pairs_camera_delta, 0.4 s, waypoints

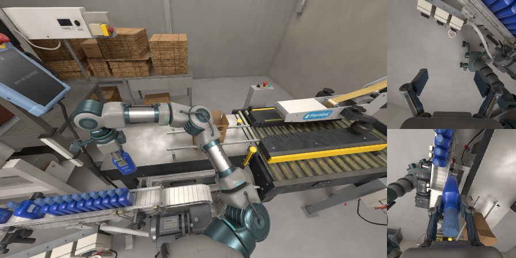R -282 115 510, -1 70 71, -40 -66 64, 33. L -554 396 295, 0 70 72, 77 -46 44, 96. Base. Head -39 46. Camera 834, 0 -70 -72

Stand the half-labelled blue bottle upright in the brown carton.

R: position x=+105 y=-75 z=+75 rotation rx=-0.2 ry=+3.4 rz=+3.0 grip=-33 | L: position x=+0 y=+0 z=+0 | base forward=+0 left=+0 turn_left=+0.0 | head pan=+0.1 tilt=+0.0
